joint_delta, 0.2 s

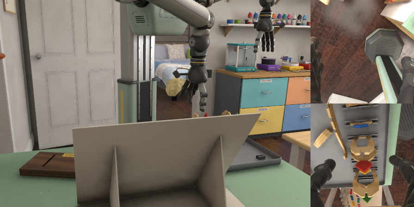R joints 87 40 -112 119 -70 -14 17, 405 -175 178, 0 0 -100, -87 50 0, 89, tips 0 -54 145, 23 103 129, 0 52 147, -23 101 131. L joints 132 65 -129 124 -81 14 -126, 424 350 371, 0 0 -100, 0 -100 0, 126, tips 0 76 145, 23 -74 147, 0 -74 147, -23 -74 147. Torso joints 841. Base. Camera 1003 -1040 439, -67 70 -25, 72 69 1

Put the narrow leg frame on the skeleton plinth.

R485494495485511488491492t500505500i500500501m500495500r500503497 B500500500
